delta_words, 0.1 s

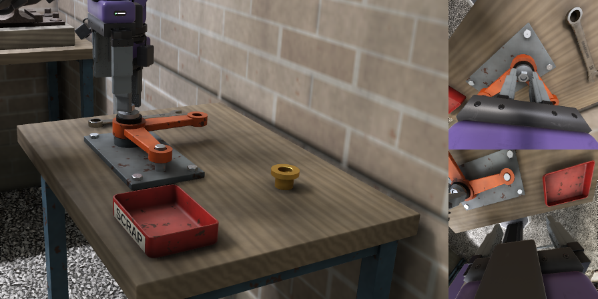R -165 254 969, 0 100 0, 43 0 -90, 94. L -167 355 1167, 0 100 0, 33 0 94, 29. Base. Camera 450, 2 35 93, 100 -5 0

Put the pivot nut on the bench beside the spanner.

R right 0 L right 0 cw 37 B500500500
